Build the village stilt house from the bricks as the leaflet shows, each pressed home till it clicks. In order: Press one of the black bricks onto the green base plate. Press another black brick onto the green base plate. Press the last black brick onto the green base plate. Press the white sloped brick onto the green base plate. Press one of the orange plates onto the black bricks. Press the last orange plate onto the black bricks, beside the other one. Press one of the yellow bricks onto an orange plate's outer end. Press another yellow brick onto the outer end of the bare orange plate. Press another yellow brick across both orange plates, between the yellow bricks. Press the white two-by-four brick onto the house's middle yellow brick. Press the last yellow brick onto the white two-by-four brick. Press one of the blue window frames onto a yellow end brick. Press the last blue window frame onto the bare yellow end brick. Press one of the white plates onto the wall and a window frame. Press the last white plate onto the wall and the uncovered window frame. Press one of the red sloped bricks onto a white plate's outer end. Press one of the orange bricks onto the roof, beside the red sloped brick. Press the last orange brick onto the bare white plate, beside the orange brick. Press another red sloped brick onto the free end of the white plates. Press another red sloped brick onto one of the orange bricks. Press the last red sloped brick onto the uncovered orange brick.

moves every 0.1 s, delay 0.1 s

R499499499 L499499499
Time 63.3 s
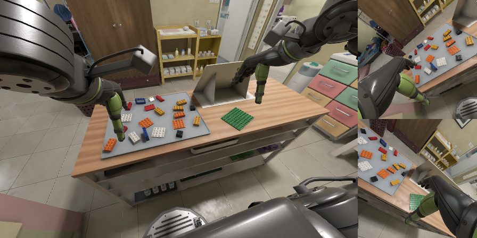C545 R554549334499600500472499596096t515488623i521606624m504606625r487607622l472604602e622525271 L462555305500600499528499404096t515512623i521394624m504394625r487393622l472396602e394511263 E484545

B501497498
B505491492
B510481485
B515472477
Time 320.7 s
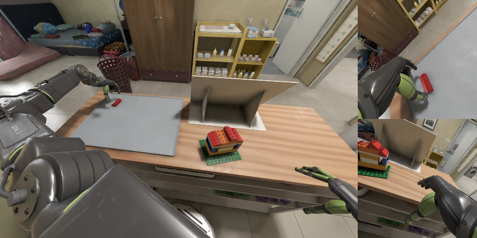C547 R602607274476591534524471593096t515488623i521606624m504606625r487607622l472604602e603593163 L399611401500600500470500405051t515498625i515408625m506456574r490460566l478461559e390556304 E533547

hold
hold
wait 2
L502498500
L503498499
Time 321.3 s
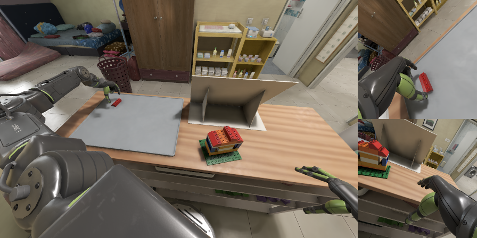C547 R602606274476591535524471593096t515488623i521606624m504606625r487607622l472604602e603593163 L399611401500600500470500405051t515498625i515408625m506456574r490460566l478461559e390556304 E533547

L503498499
hold
hold
L500502498500501500500
L499507496
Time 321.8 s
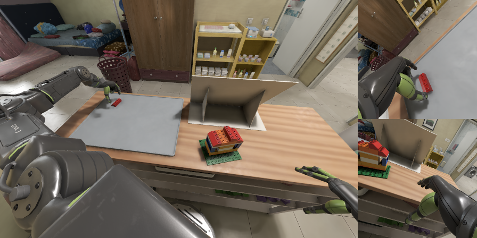C547 R602606274476591535524471593096t515488623i521606624m504606625r487607622l472604602e603593163 L400611401500600500470500405051t515498625i515408625m506456574r490460566l478461559e389556304 E533547

L499512497
L500515499
L501512500
L501507500
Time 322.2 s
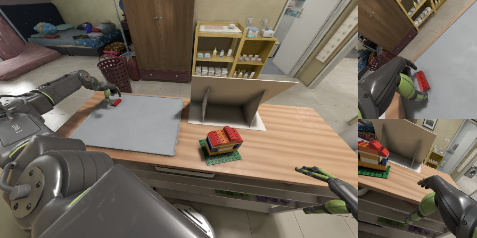C547 R602606274476591535524471593096t515488623i521606624m504606625r487607622l472604602e603593163 L399617400500600500469500405051t515498625i515408625m506456574r490460566l478461559e390556304 E533547

L501502500
hold
hold
L501500499t500489500i500513500
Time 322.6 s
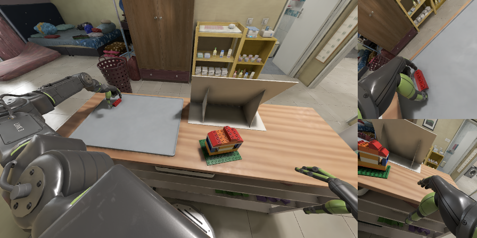C547 R602606274476591535524471593096t515488623i521606624m504606625r487607622l472604602e603593163 L399618400500600500469500405051t515498625i515408625m506456574r490460566l478461559e390556304 E533547

L500501499
Lt500489500i500511500
Lt500497500i501505500
L501499500t501485499i502517498m500500497r500499498l501500498
L501498500t502473496i503529495r500500497
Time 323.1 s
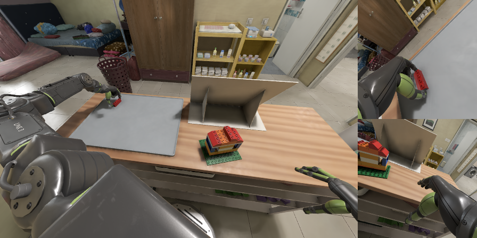C547 R602606274476591535524471593096t515488623i521606624m504606625r487607622l472604602e603593163 L399619400500600500469500405039t515491625i515417625m506456574r490460565l478461559e390556304 E533547

L501495500t502468495i503532494m500500497r500500497l501499497
L502490499t502467494i503533493m500500497r500500497
L509485497500499500500m500500497r500500497l500500498
L518482495500497500500m500500497r500500497l500500498
